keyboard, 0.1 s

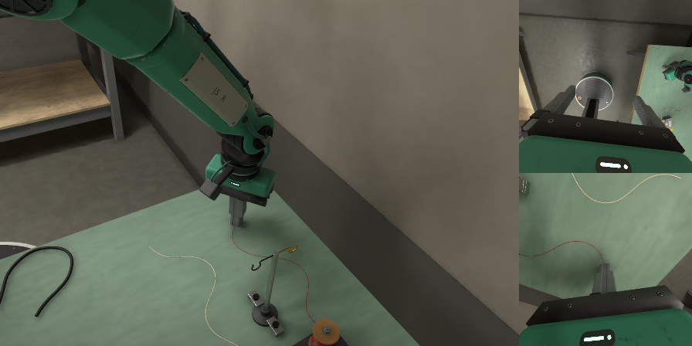R 9 572 539, 0 100 0, -95 0 32, 0. L -187 180 837, 0 100 0, 45 0 -89, 110. Camera 1434, 6 65 76, 100 -9 0

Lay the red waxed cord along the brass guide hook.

R> d2 r13 s3 q2
